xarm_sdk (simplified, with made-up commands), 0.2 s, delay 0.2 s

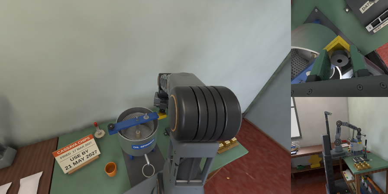R 384 -164 266, -1 0 -100, -63 -78 0, 39. Base. Head -27 40. Camera 16 128 749, 68 -35 -64, -45 -89 0
arm.set_servo_cartesian([384.1, -164.1, 266.1, 179.9, 0.3, -38.9])
arm.set_gripper_position(356)
base.move(0.0, 0.0, 0.0)
head.move(-27.0, 40.0)

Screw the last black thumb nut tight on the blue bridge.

arm.set_servo_cartesian([384.1, -163.8, 266.2, 179.9, 0.3, -39.2])
arm.set_gripper_position(4)
